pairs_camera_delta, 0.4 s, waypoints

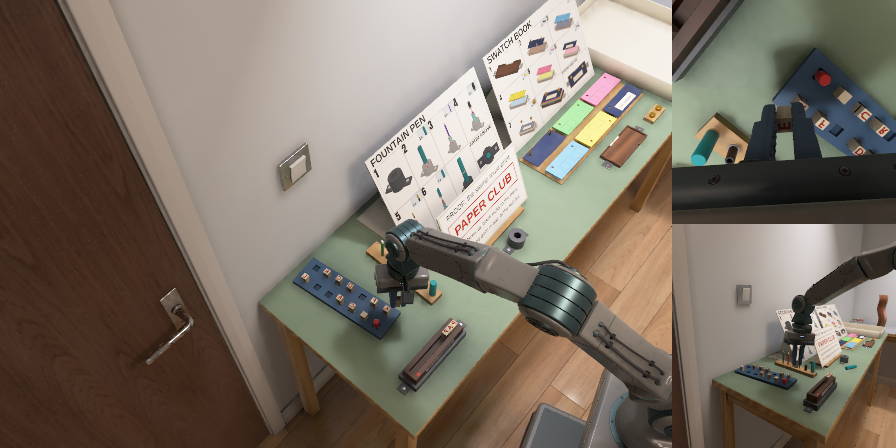R 142 176 1455, 0 64 77, -99 9 -8, 13. Base. Camera 1389, -7 -58 -81

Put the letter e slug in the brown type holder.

position x=+54 y=+28 z=-24 rotation rx=+2.6 ry=+15.3 rz=+27.0 grip=-13 | base forward=+0 left=+0 turn_left=+0.0
